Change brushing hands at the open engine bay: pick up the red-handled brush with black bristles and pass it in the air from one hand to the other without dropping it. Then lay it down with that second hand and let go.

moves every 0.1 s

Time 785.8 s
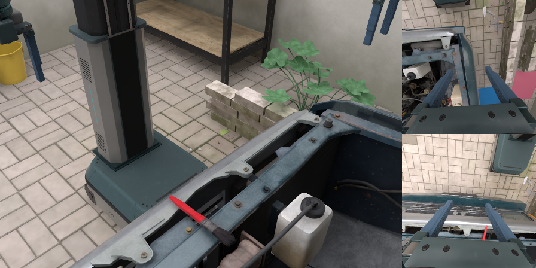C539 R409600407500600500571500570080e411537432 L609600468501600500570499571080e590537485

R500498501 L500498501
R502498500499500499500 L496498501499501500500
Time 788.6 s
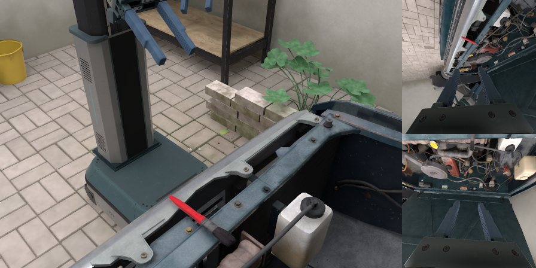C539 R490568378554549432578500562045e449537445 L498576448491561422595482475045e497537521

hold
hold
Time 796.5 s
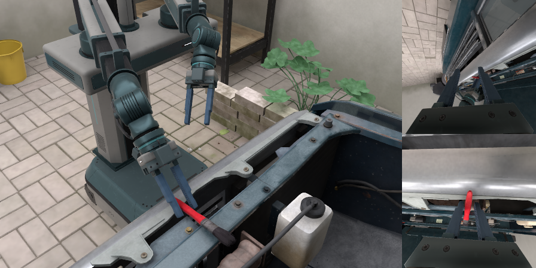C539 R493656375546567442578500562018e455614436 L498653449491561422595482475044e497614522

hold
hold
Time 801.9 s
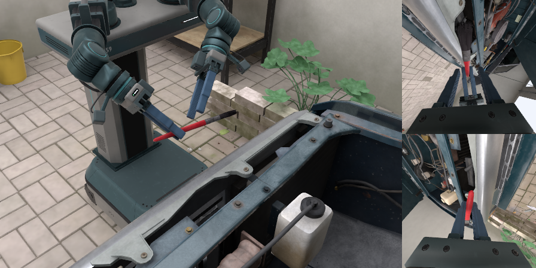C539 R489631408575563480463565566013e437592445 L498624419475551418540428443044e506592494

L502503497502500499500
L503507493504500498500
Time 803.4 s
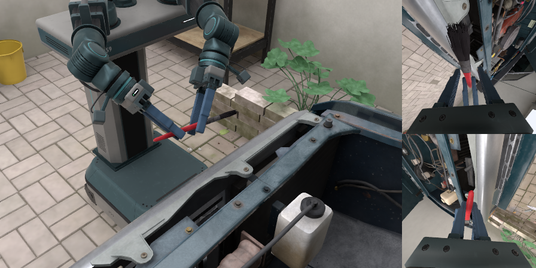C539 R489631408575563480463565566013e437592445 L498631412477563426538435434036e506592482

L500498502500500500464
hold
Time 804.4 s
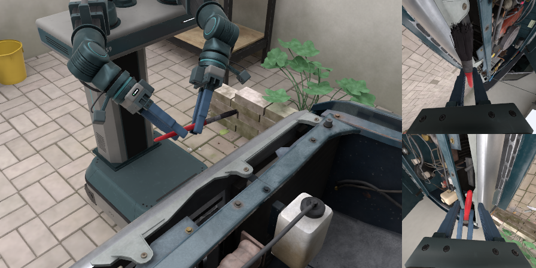C539 R489631408575563480463565566044e437592445 L498631412477563426538435434016e506592482

hold
R498497501500500499500
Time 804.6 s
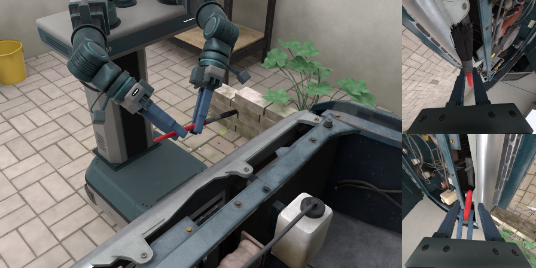C539 R489631408575563480463565566044e437592445 L498631412477563426538435434016e506592482

R493493502500500497500
R487489502499500495500 L499498501500499500500
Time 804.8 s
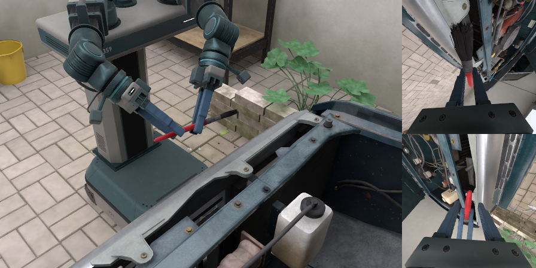C539 R487630408577561480465566566044e435592445 L498631412477563426538435434016e506592482

R482485501498500493500 L499498500500497501500
R480485500498501493500 L500497498500493503500
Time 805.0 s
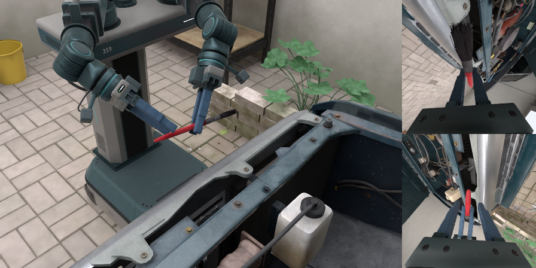C539 R482627408580556479469569565044e431592446 L498631411479563425541436435016e505592482

R481487498498501494500 L501496496500488506500
R484491496499502497500 L500496494500485507500
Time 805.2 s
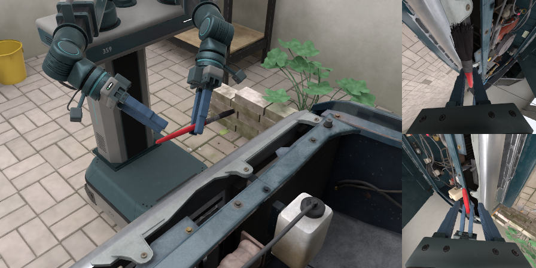C539 R479625407582553477472571564044e426592446 L498631410484562423550438440016e503592482

R487496493499503499500 L499496492500484507500
R488499491500503501500 L500496491500483507500
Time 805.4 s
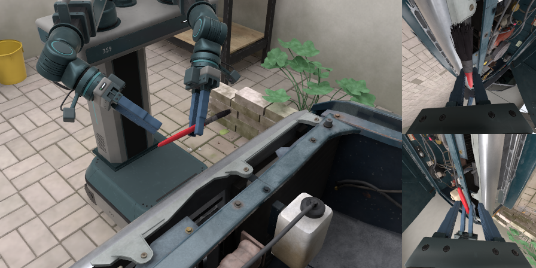C539 R476625405581553475473571565044e424591446 L498630408490561421560441446016e500591482

R488501490500503501500 L500496490499483508500
R487501489500504501500 L500496489499483508500
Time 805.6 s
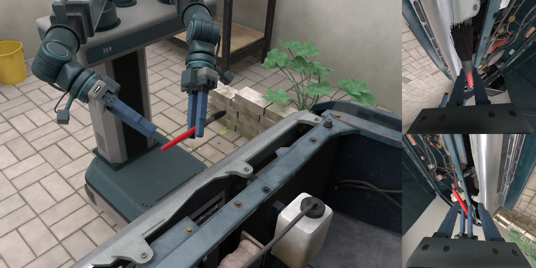C539 R473625402580553474474571566044e423591444 L498629405496560420570445455016e497591480

R486501489500504501500 L500496489499484508500
R486501488501504501500 L499496489498484508500
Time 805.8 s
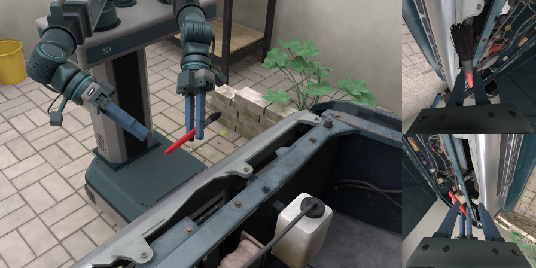C539 R470626400579554472476571567044e421591443 L498629403502559419578449464016e494591478

R486501488501504501500 L500496489498483507500
R486501488500504501500 L499496490498483507500
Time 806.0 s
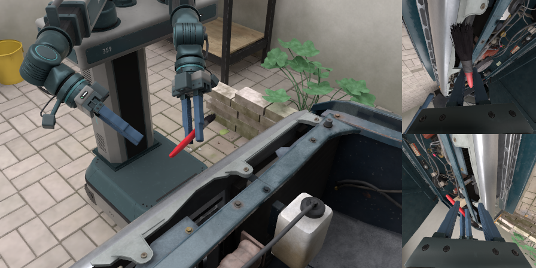C539 R467626397578555470477570568044e419591441 L498628400509558419584452475016e490591476

R486501489500504501500 L500496490497483508500
R486501489500504501500 L500496490497483508500
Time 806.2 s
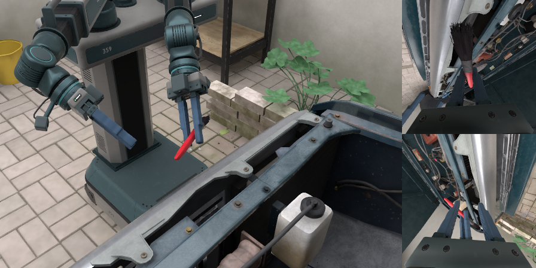C539 R464627394576556467479569569044e417591440 L498628397516557420590457487016e486591473

R487501489500504501500 L500496490496484507500
R487501489500504501500 L499495490496484507500
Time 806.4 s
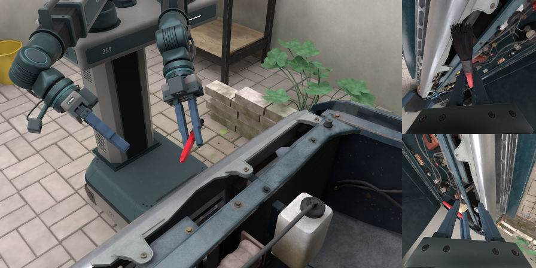C539 R461627391575556465480569569044e416592439 L498627395522556420592462499016e483592470

R486501489500504502500 L500495490496483508500
R486500489500505502500 L500495490496483508500
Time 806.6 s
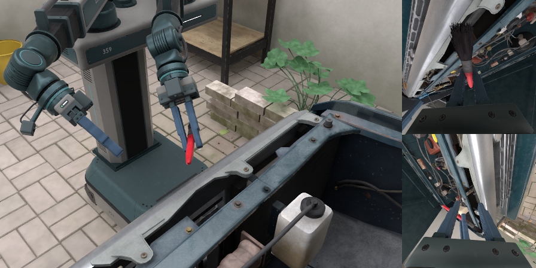C539 R458628388573557463482569570044e414592437 L498627392529555422594468512016e479592467

R487500489501504501500 L500495491496484507500
R488500490501504501500 L500495491496484507500
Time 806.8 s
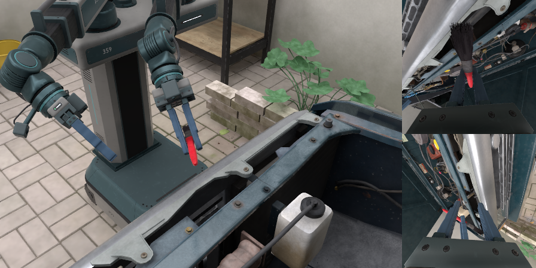C539 R455628386572558461483568571044e412592436 L498626390535554424593473524016e476592464

R489500492500503501500 L500495490495484507500
R491499494500502501500 L500495490495484507500
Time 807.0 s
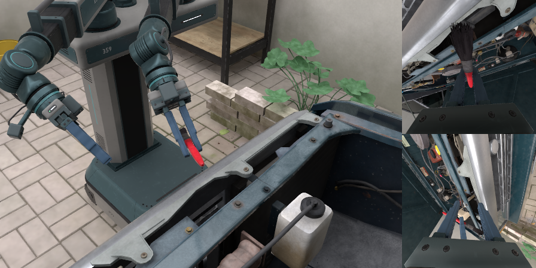C539 R453628384570558460484568572044e411591435 L498625388542553426591479536016e473591460

R493500495500502501500 L499496491495484506500
R496499497 L499496492494484506500
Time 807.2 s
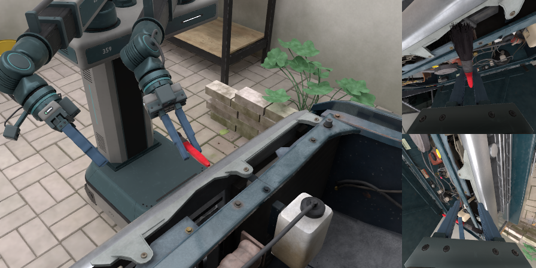C539 R451629383570559459485568572044e410592434 L498625385548553430587485547016e469592456

R498498500500501500500 L500495492494484506500
R499498501 L500495494494485505500
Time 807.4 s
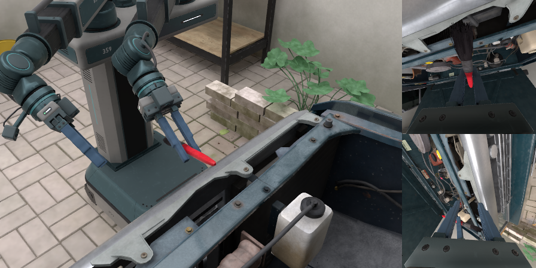C539 R451629382569559459485568572044e410592433 L498624383554552433581491558016e466592451

L500496495494485505500
L500496497494488504500
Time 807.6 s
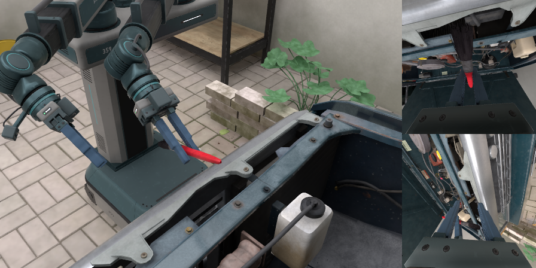C539 R451629382569559459485568572044e410592433 L498624382559551437575496566016e463592448

L500497499496491503500
L501497501498495502500
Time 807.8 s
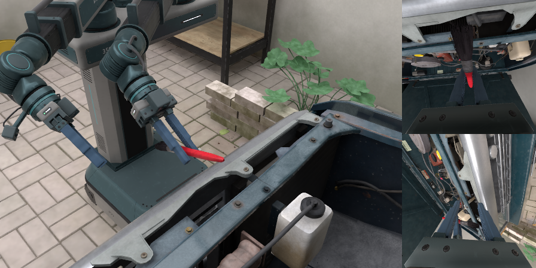C539 R451629382569559459485568572044e410592433 L498623382561550439571499571016e461592445

hold
hold
L500498501500500500500
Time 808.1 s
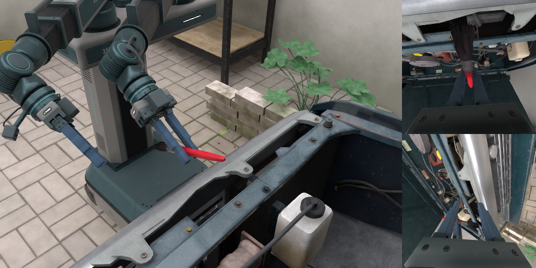C539 R451629382569559459485568572044e410592433 L498623382561550439570500571016e461592445

hold
R500500501 L500500501
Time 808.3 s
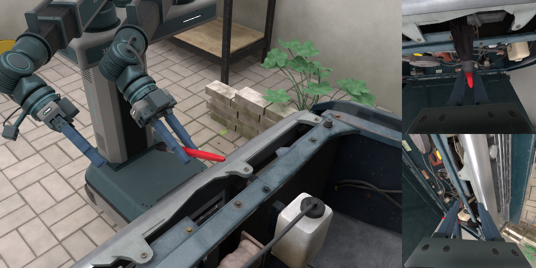C539 R451629382569559459485568572044e410592433 L498623382561550439570500571016e461592445

R500506501e500508500 L500506501e500508500
R500514501e500516500 L500514501e500516500
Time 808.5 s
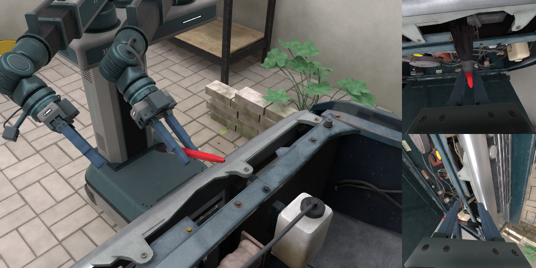C539 R451630382569559459485568572044e410593433 L498625382561550439570500571016e461593445

R500521501e501521499 L500521501e500521500
R500526501e502522499 L500526502e501522499
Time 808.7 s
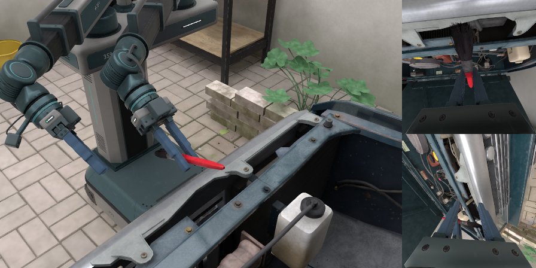C539 R451635382569559459485568572044e410597433 L498629382561550439570500571016e461597445

R500526501e502522499 L500526502e501522499
R500525502e501522499 L500525501e501522499
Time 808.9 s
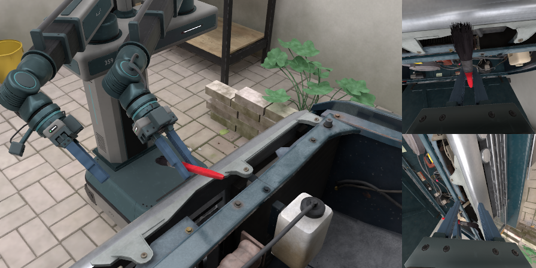C539 R451641382569560459484567573044e411603433 L498635382561552440570500571016e461603445

R500523502e500522500 L500523501e500522499
R500523501e500522500 L500523501e500522500
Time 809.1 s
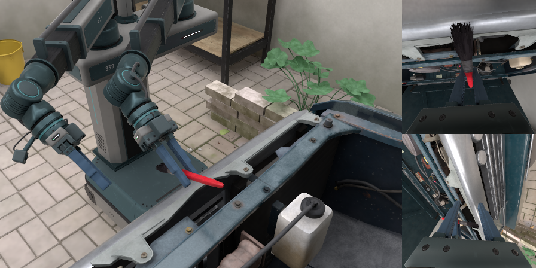C539 R451646382569560459484567573044e411608433 L498640382561552440570500571016e461608444

R500521501e500522500 L500521502e500522500
R500516501e498521501 L500516501e499521502
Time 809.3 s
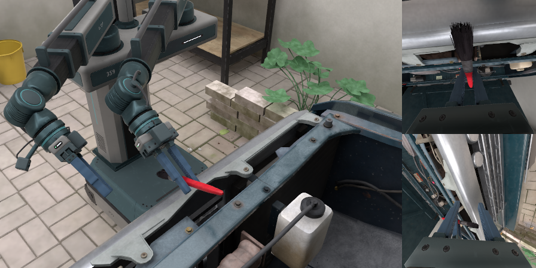C539 R451651382569560459485567573044e411613433 L498645382561551440570500571016e461613445

R500508501e498512501 L500507501e499512501
R500500501
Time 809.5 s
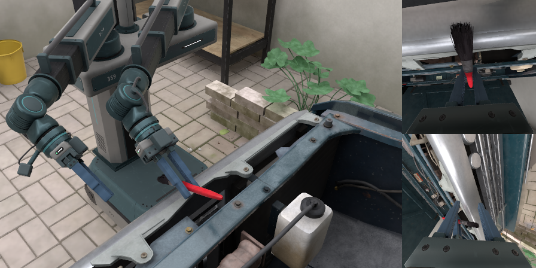C539 R451653382569559459485568572044e410616433 L498648382561550439570500571016e461616445

hold
hold
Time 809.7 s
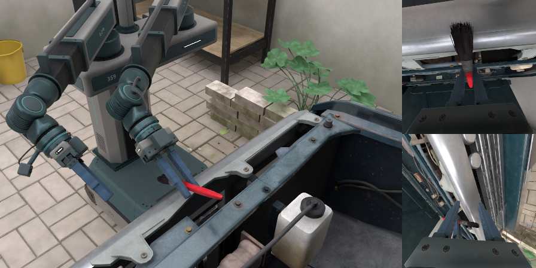C539 R451653382569559459485568572044e410616433 L498647382561550439570500571016e461616445

hold
L503500500501500501500
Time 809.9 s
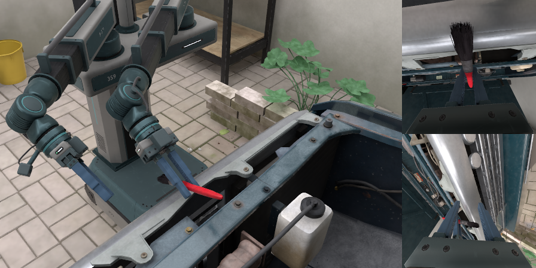C539 R451653382569559459485568572044e410616433 L498647382561550439570500571016e461616445

L506503499502500502500
L508508497503500504500
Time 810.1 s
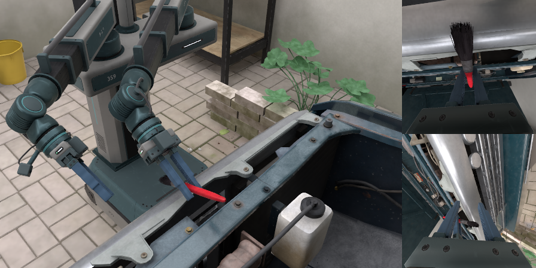C539 R451653382569559459485568572044e410616433 L499649381560553440570500571016e462616444

L508512497505500506500
L507513498506500506500
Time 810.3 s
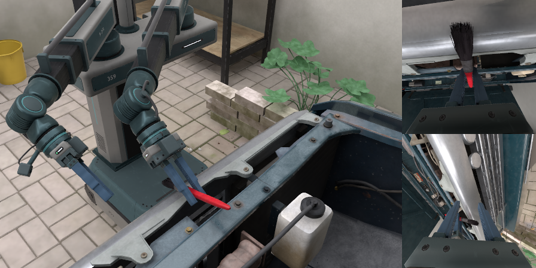C539 R451653382569559459485568572044e410616433 L501652380558558442570500571016e465616442

L504512499506500506500
L502509500504500504500
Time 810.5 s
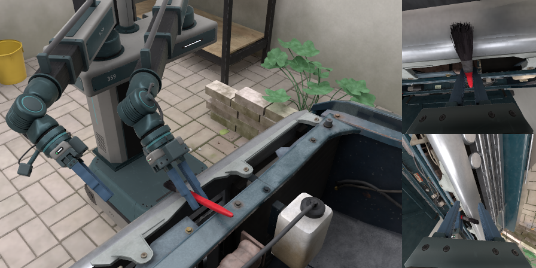C539 R451653382569559459485568572044e410616433 L502655380556562445570500571016e467616440

L500505501503501503500
hold
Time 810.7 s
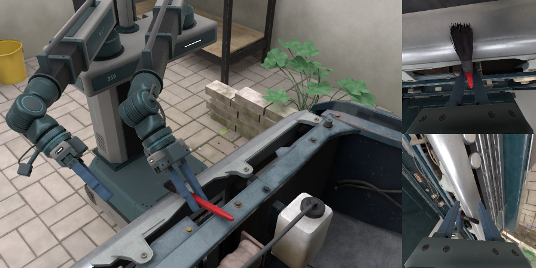C539 R451653382569559459485568572044e410616433 L502656380554564445571500571016e468616439

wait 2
L500499501500500500518
hold
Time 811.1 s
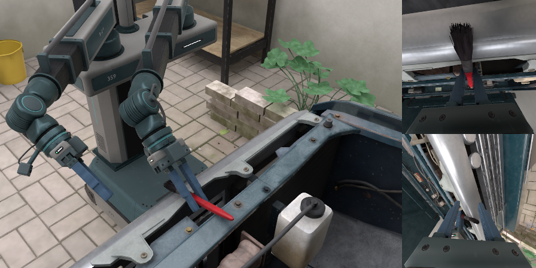C539 R451653382569559459485568572044e410616433 L502656380554564445571500571016e469616439

hold
hold
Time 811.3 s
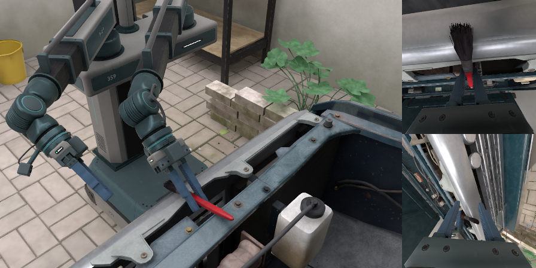C539 R451653382569559459485568572044e410616433 L502656380554564445571500571021e469616439

hold
hold
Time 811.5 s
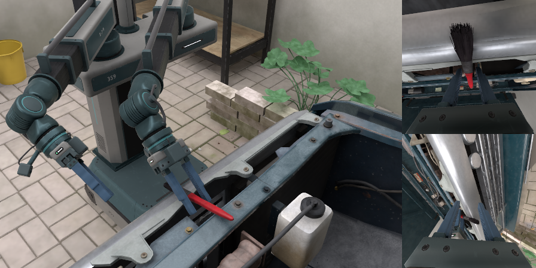C539 R451653382569559459485568572044e410616433 L502656380554564445571500571034e469616439

L500498502
hold
L500495501499500499500
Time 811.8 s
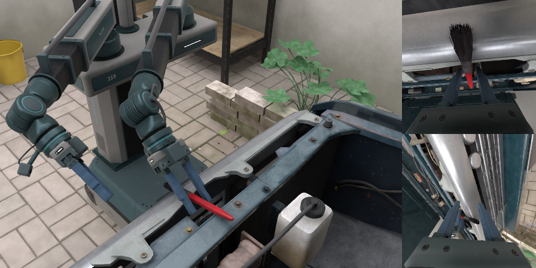C539 R451653382569559459485568572044e410616433 L502656380554564445571500571034e469616439

L500490501497500497500
L498484503494500494503
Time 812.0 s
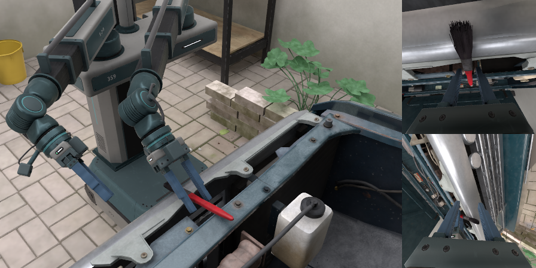C539 R451653382569559459485568572044e410616433 L502654380556561444571500571034e468616440

L494477507491500492500
L487474514490500491508
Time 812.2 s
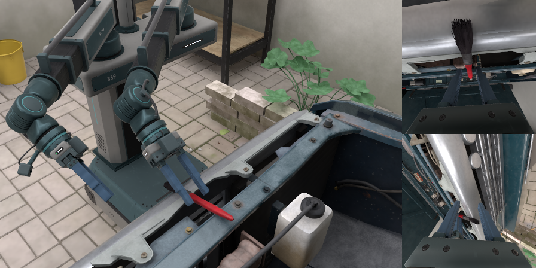C539 R451653382569559459485568572044e410616433 L500649381560553440571500570034e465616443

L481475523491499492500
L475481528493499494514
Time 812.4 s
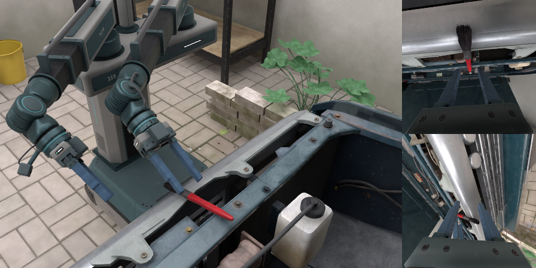C539 R451653382569559459485568572044e410616433 L495645387563546437571501571047e460616449

L473489530497500496500
L472495530499500498505
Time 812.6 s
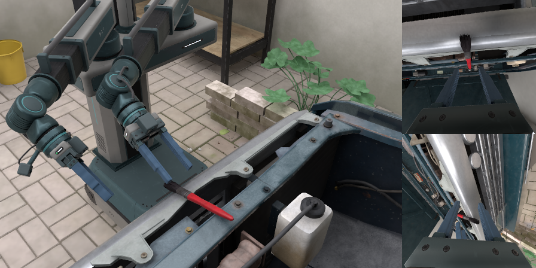C539 R451653382569559459485568572044e410616433 L489643393564543436571500571052e454616456

L473497529
L477498525
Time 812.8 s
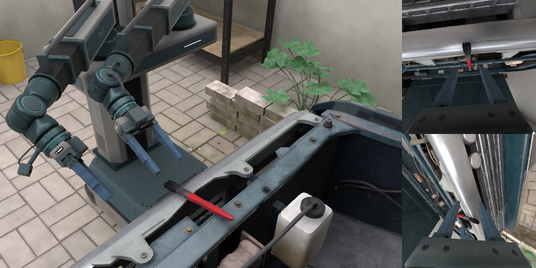C539 R451653382569559459485568572044e410616433 L483643399564543436571500571053e449616462

L485499517
L492499510
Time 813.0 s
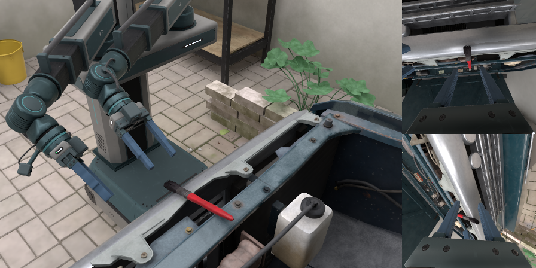C539 R451653382569559459485568572044e410616433 L480643402564543436571500571053e446616466

hold
L500499502500500500504
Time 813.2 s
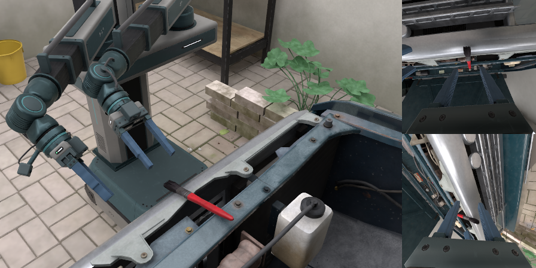C539 R451653382569559459485568572044e410616433 L480643402564543436571500571053e445616466

L500499501
hold
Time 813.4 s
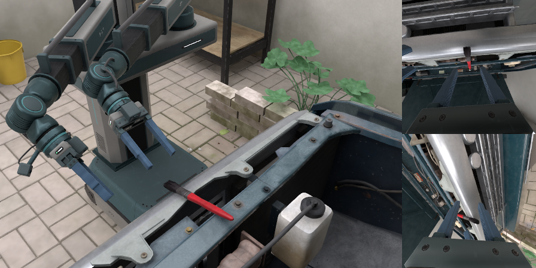C539 R451653382569559459485568572044e410616433 L480643402564543436571500571057e445616466

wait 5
L500498501500500500503
hold
hold
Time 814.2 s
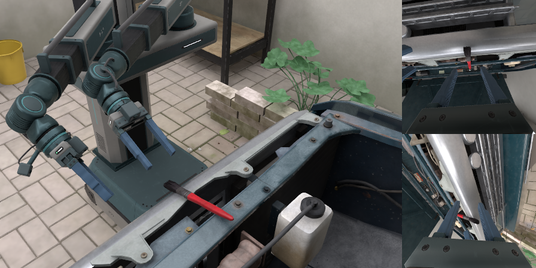C539 R451653382569559459485568572044e410616433 L480643402564543436571500571057e445616466

hold
L500498501500500500495
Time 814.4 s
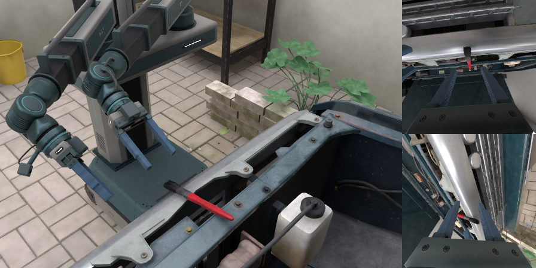C539 R451653382569559459485568572044e410616433 L480643402564543436571500571060e445616466

hold
hold
L501498501500500500504
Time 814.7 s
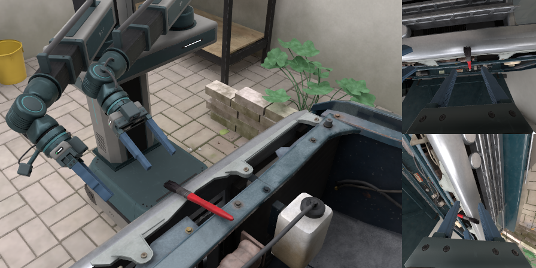C539 R451653382569559459485568572044e410616433 L480643402564543436571500571058e445616466

hold
